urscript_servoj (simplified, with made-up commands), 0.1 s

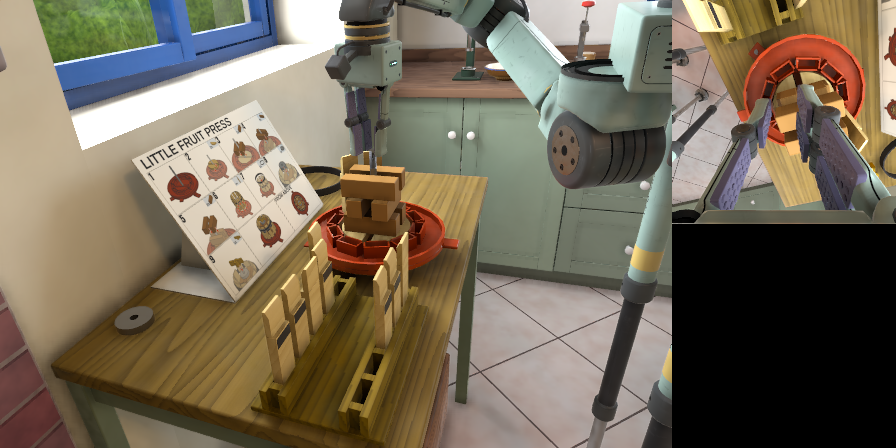R joints 63 111 -58 123 -55 103 -3, 550 37 1029, 1 -1 -100, 95 -30 1, 23. Torso joints 608. Base. Camera 329 721 1259, 35 -82 -46, -93 -36 -7
servoj([1.0965, 1.9456, -1.0107, 2.1404, -0.9555, 1.7923, -0.0462])
rq_move(205)
set_torso([0.608])
set_base([0.000, 0.000, 0.0000])

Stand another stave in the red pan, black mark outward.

servoj([1.0097, 1.9586, -1.0090, 2.2175, -0.9212, 1.7340, -0.0046])
set_base([0.000, 0.000, -0.0001])
